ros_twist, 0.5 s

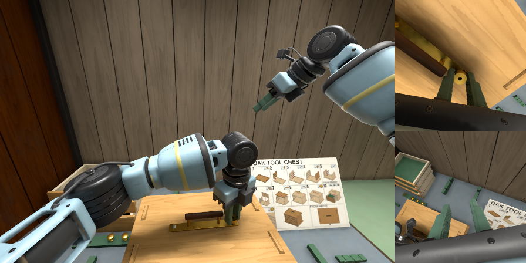R 662 -103 533, 46 51 -72, 75 -67 0, 34. L 486 -25 252, 0 -1 -100, 70 -72 1, 22. Base. Head 10 19. Camera 140 16 619, 93 16 -32, 17 -99 0

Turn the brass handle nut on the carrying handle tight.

right_twist: {linear: {x: 0.000, y: 0.000, z: 0.000}, angular: {x: 0.00, y: 0.00, z: 0.00}}
right_gripper: {position: 0.034}
left_twist: {linear: {x: 0.002, y: -0.001, z: 0.000}, angular: {x: 0.00, y: 0.00, z: -1.48}}
left_gripper: {position: 0.000}
cmd_vel: {linear: {x: 0.000, y: 0.000}, angular: {z: 0.000}}
head: {pan: 0.00, tilt: 0.00}
